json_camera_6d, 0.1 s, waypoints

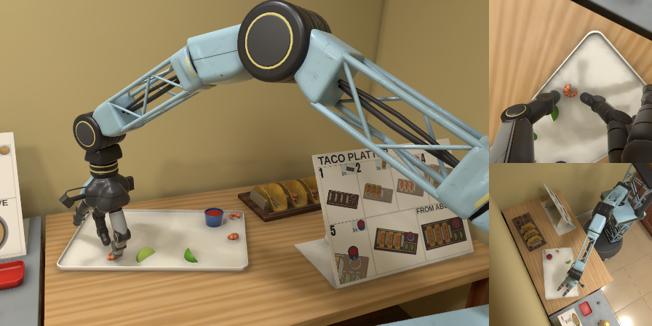R -313 186 1010, -3 93 36, -66 -29 69, 35, tips 0 -30 176, 30 124 157, 0 28 178, -30 124 157. Camera 1461, 4 -93 -37
{"arm": {"position": [-0.313, 0.186, 1.010], "rotation": [-0.750, 0.219, -0.624, -0.661, -0.289, 0.692], "gripper": 0.035, "thumb": [0.000, -0.030, 0.176], "index": [0.030, 0.124, 0.157], "middle": [0.000, 0.028, 0.178], "ring": [-0.030, 0.124, 0.157]}}

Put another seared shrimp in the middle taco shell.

{"arm": {"position": [-0.313, 0.206, 1.018], "rotation": [-0.746, 0.220, -0.628, -0.665, -0.290, 0.688], "gripper": 0.035, "thumb": [0.000, -0.030, 0.176], "index": [0.030, 0.124, 0.158], "middle": [0.000, 0.028, 0.178], "ring": [-0.030, 0.124, 0.158]}}
